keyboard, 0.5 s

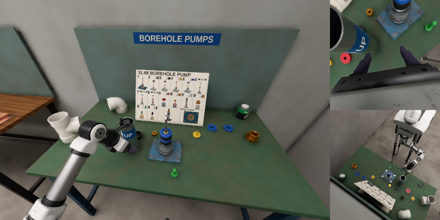R -172 496 387, 30 86 40, 79 1 -61, 81. Base. Head 5 36. Camera 647, 0 59 81, 100 0 0

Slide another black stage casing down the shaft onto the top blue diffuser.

> a109 f29 s16
